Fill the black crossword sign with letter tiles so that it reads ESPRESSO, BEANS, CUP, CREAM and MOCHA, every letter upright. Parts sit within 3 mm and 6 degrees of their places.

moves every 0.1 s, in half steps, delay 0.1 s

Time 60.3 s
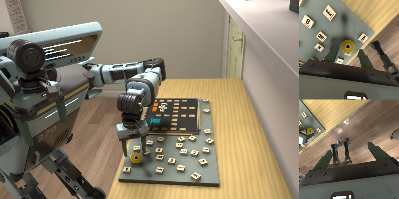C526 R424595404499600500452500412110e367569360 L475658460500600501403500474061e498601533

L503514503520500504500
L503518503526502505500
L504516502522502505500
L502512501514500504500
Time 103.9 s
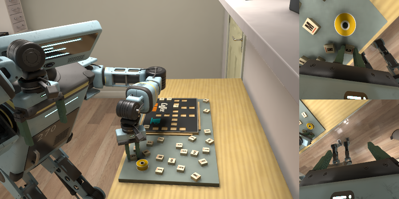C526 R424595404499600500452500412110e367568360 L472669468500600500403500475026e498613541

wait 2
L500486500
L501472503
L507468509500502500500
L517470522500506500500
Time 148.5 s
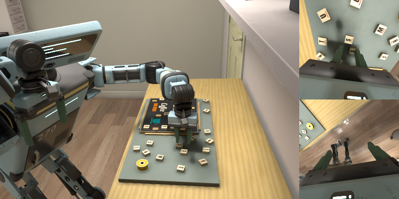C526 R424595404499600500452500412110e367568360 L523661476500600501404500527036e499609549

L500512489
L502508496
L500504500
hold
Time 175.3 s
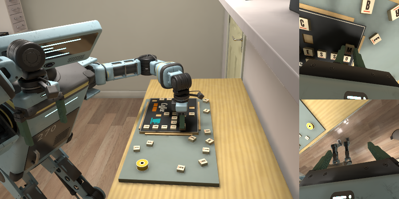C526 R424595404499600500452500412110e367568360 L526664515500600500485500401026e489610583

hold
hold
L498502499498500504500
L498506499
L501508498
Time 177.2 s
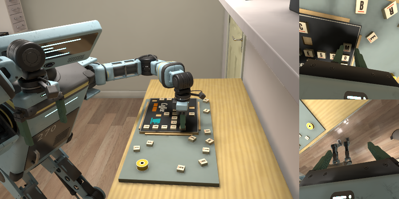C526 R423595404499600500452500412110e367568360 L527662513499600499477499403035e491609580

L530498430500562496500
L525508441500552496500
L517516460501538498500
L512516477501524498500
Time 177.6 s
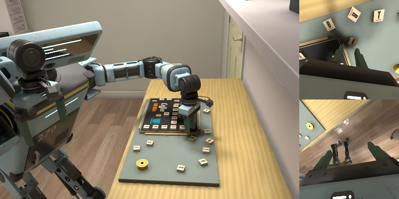C526 R424595404499600500452500412110e367568360 L533661499500600500438500421036e496609566

L507512490
L501506498
L499504502
hold
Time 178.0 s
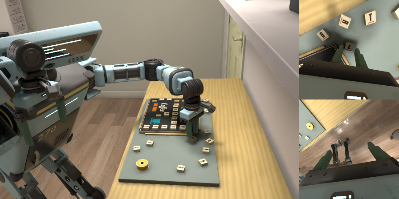C526 R424595404499600500453500412110e367568360 L535663496500600500430500428036e497610562

L500502500
hold
hold
hold
L500510500
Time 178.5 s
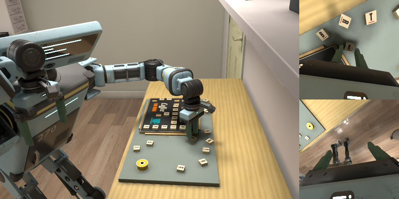C526 R424595404499600500452500412110e367568360 L535664496500600500430500428036e497610562

L501520498
L501522498500502500500
L500518500
hold
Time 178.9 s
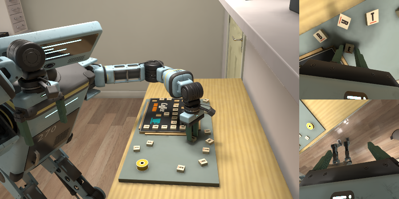C526 R424595404499600500452500412110e367568360 L535667495500600500430500429036e497612562

L500504500
L500502500500500500464
hold
L500500500
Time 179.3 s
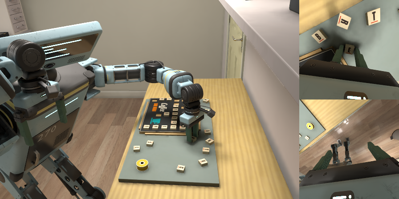C526 R424595404499600500452500412110e367568360 L535669495500600500430500429028e497612562

hold
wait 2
L500486500
L499472502
L498466514500496500500e496482516
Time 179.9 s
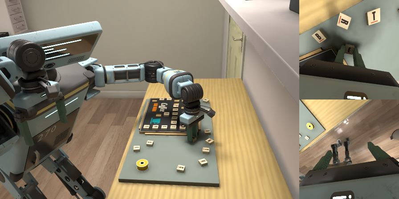C526 R424595404499600500452500412110e367568360 L535668495500600500430500429026e497612562

L497468532499494502500e491480531
L496472561499488502500
L492478590500482500500
L490482611500478500500
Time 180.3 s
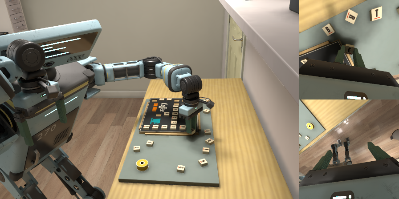C526 R423595404499600500453500412110e367568360 L534661503500600500434500425026e495609569

L488488625500476500500
L487496632502476501500
L489498632502476501500
L490500631501476503500
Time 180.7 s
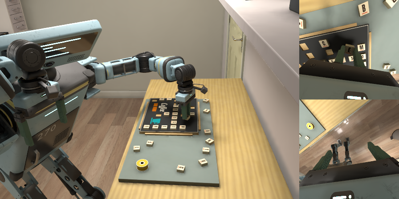C526 R423595404499600500453500412110e367568360 L531658532500600500449500414026e482608595

L490500631500474500500
L488500630500474500500
L487500632500476500500
L490500624500476500500
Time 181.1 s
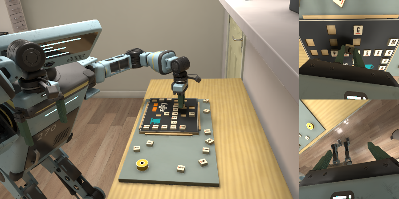C526 R423595404499600500452500412110e367568360 L528658561500600500467500406026e466607610

L493502614502478501500
L493508597502482501500e455500529
L494512576500486500500e466504523
L494514550500490500500e478502515
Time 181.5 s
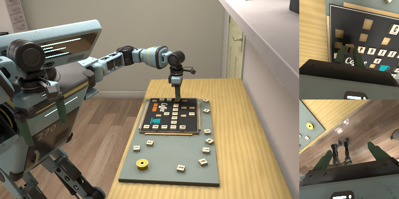C526 R424595404499600500452500412110e367569360 L526659584500600500482500402026e456606617

L498514530501494498500e488500508
L499516513e497500503
L501514503e502500501
L501510498e504500500
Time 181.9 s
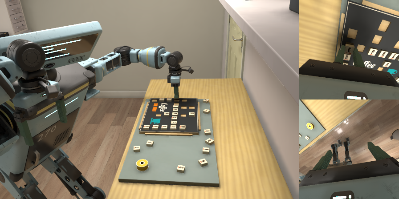C526 R423595404499600500452500412110e367568360 L525662590500600500485500401026e454606618

Le503500499
L500504500
hold
hold
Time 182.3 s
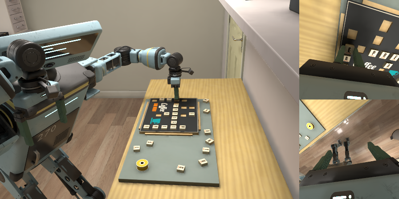C526 R423595404499600500452500412110e367568360 L526663590500600500485500401026e454606618

hold
hold
L498504499
L498506499
L498508499
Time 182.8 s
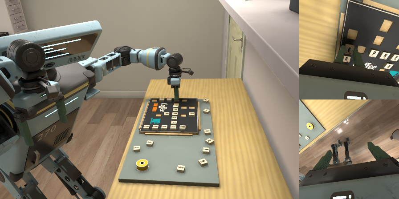C526 R424595404499600500452500412110e367568360 L525664590500600500485500401026e454606618

L500510500
L500510500
L500510500501500498510
L500508500500500500507
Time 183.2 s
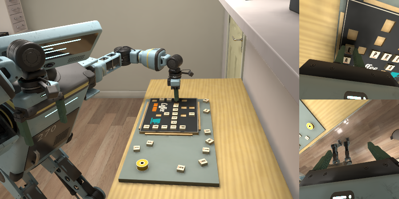C526 R424595404499600500452500412110e367568360 L525666590501600500485500401031e454606618

hold
L500500500500500500500
hold
hold
L500488500
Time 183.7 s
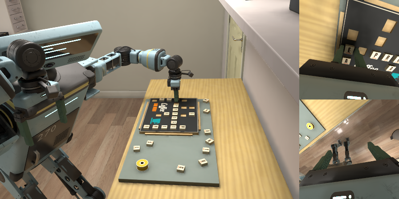C526 R424595404499600500452500412110e367568360 L525667590501600500485500401033e454606618

L499476497
L499472487
L498476469500502500503
L496480438
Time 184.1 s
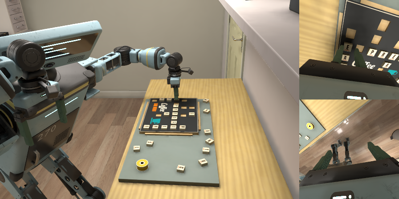C526 R423595404499600500452500412110e367568360 L525662587501600500485500401035e454606618

L494484408500504500500
L491490383499506502500
L490494370499506502500
L491498363499506502500
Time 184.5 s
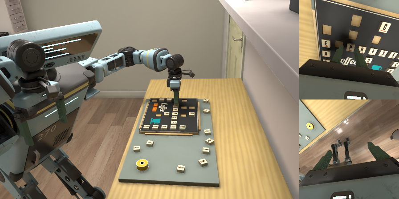C526 R423595404499600500452500412110e367568360 L524659567501600500482500402036e461607614

L491500363e570502443
L491500363500506500500e573496431
L491498363500506500500e569500425
L490500365499506502500e570502412
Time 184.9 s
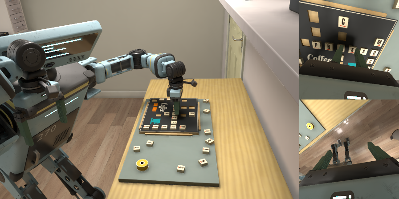C526 R423595404499600500452500412110e367568360 L522659533501600501477501403036e480608597

L492502366497506501500e563500407
L492502366498506499500
L492498362498506499500
L491500363499506502500
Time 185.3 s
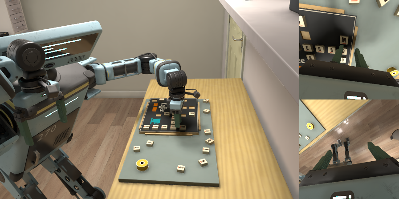C526 R424595404499600500452500412110e367568360 L521659503500600500473501404036e493608575

L492500366499506502500e535498378
L490502365500506500500e525494376
L492500366498506499500e515496374
L493502373498506499500e505500376
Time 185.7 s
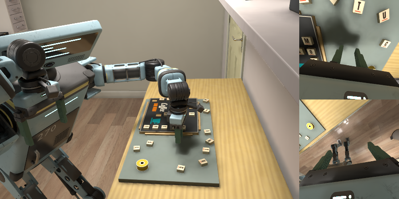C526 R424595404499600500453500412110e367568360 L519659478500600501469501405036e498608555

L494504382
L494510402498504499500
L496514422
L498516449500502500500
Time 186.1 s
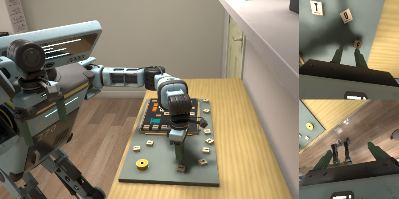C526 R423595404499600500452500412110e367568360 L518661452499600500466500406036e497609526

L500516470
L501512487
hold
L501504503
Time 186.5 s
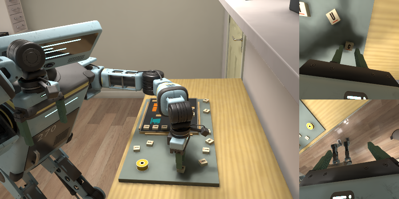C526 R424595404499600500453500412110e367568360 L518663448499600500466500406036e496610521

hold
L500502500
hold
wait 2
L500510500500502500500
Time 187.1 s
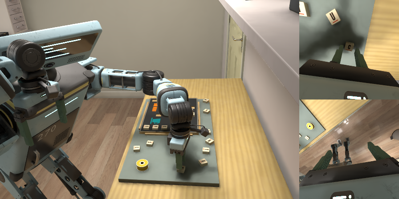C526 R424595404499600500452500412110e367568360 L518664448499600500466500406036e496610521

L500520500
L501524498
L501518498
L500510500
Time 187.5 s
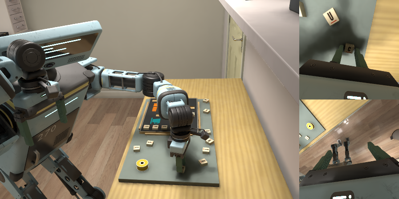C526 R424595404499600500452500412110e367568360 L518668448499600500465500406036e495613521

hold
hold
L500502500500500500464
hold
L500500500
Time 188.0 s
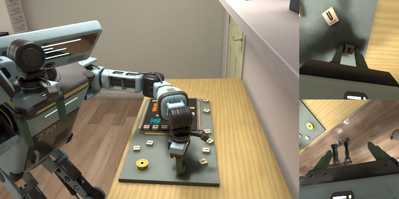C526 R424595404499600500452500412110e367568360 L518668448499600500465500406032e495613521

hold
hold
hold
L500486500
L501472503e502480505
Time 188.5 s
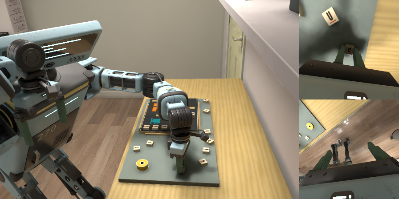C526 R424595404499600500452500412110e367568360 L518668448499600500465500406026e495613521

L503466514
L507468529
L512472557500498500500
L518476586500494500500
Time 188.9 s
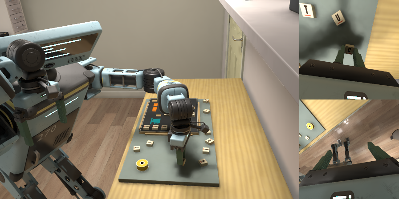C526 R423595404499600500452500412110e367568360 L519661455500600500465500406026e497609528

L524482608500494500500e512490605
L527488620500494500500e506490609
L529496625500494500500e496496616
L528500627502494501500
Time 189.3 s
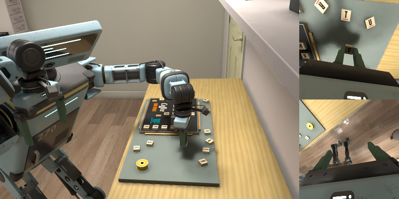C526 R423595404499600500453500412110e367568360 L524658476500600500469500405026e499607546

L528500627502492501500
L530500624500492500500
L531500626500494500500
L529500625502494501500e464494589
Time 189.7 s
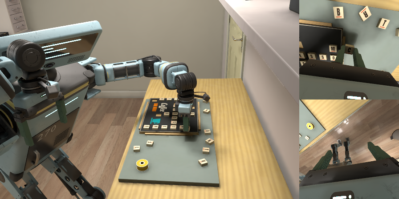C526 R424595404499600500452500412110e367568360 L530658504500600500475500403026e495608569

L529500625502494501500e460492583
L530500624500494500500e459496576
L529500625501492498500
L529500625501492498500
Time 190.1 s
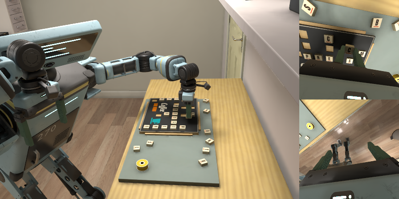C526 R424595404499600500452500412110e367568360 L536658531500600500479500402026e487607588

L530500619500494500500
L527502609502494501500
L522508592
L517514572503496499500
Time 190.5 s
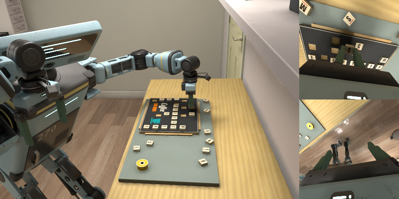C526 R424595404499600500452500412110e367568360 L541658557499600500484500401026e479608599

L512516549
L507516529
L503514512
L501512503
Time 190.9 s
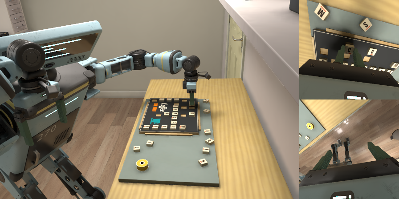C526 R424595404499600500452500412110e367568360 L543662566500600501485500401026e476608602

L499510497
L499506497
L500504500
hold
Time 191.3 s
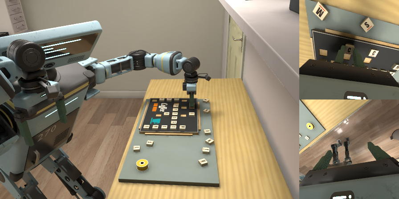C526 R424595404499600500452500412110e367568360 L543664566500600501485501401026e476609602

L500502500
hold
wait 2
L500502500497500501500
L498504499496498500500
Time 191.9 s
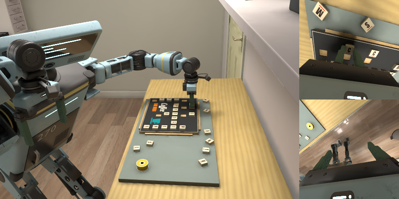C526 R424595404499600500452500412110e367568360 L543664566500600501485501401026e476609602

L500508500
L500508500497500501500
L501510498
L501510498500500500510
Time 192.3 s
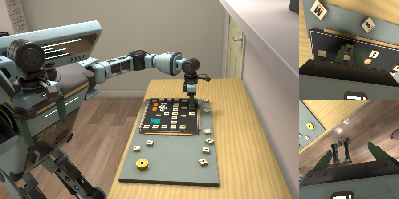C526 R423595404499600500452500412110e367568360 L543665566499600498486498401026e475609602

L500508500500500500507
hold
hold
hold
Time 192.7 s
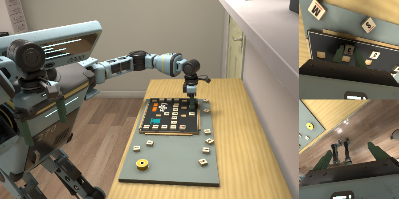C526 R423595404499600500452500412110e367568360 L543667566499600498486498401033e475610602

hold
L500486500
L501474498502502501500
L509472493501510498500e510488491
L523478486501520498503
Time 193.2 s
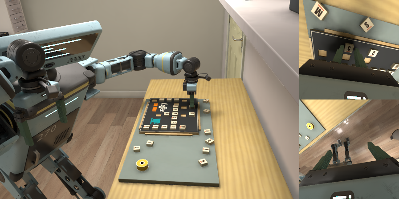C526 R423595404499600500452500412110e367568360 L544663566499600498484498401033e476609602

L544482473503538499500
L560490462503554499500
L562500461503554499500
L553510468503546497500
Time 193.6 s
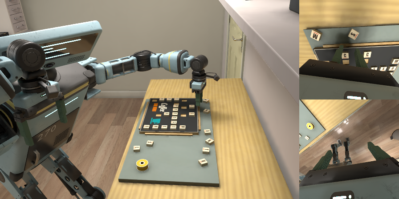C526 R424595404499600500452500412110e367568360 L555660558499600499451499413036e485608590

L535516478502534496500
L521516487501520498500
L509510493500510500500
L503506497
